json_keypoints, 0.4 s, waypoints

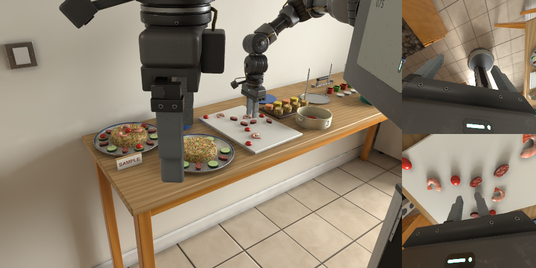R 320 -546 72, 0 0 -100, 49 -87 0, 29. L 514 369 441, 0 0 -100, 0 -100 0, 110. Camera 477 669 604, 4 -89 -46, -100 -5 1
{"right": {"points": [320.8, -545.9, 191.7, 308.5, -524.4, 71.7, 332.4, -567.5, 71.7]}, "left": {"points": [514.1, 369.3, 561.1, 514.0, 304.2, 441.2, 514.0, 434.2, 441.1]}}

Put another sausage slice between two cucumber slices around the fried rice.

{"right": {"points": [304.6, -579.8, 181.7, 288.7, -560.9, 61.7, 321.4, -597.7, 61.7]}, "left": {"points": [514.3, 369.9, 561.1, 514.2, 304.9, 441.1, 514.2, 434.9, 441.0]}}
